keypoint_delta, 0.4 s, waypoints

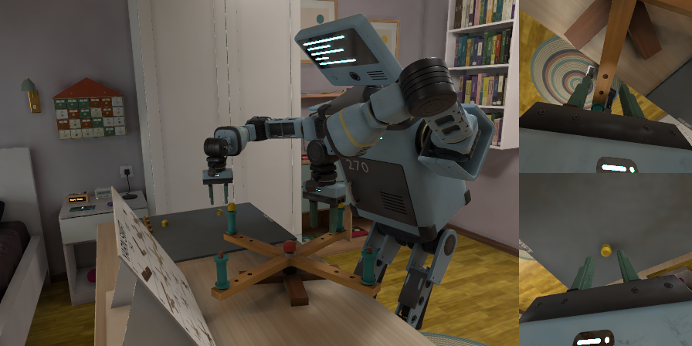R -167 419 1415, 0 100 2, -99 0 -11, 42. L 166 378 1013, -1 100 1, -71 -1 71, 52. Base. Camera 482, -1 22 98, 100 3 0

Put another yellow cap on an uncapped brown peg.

R498540501502500500502501499 L499546500502501499503499499 B500500500
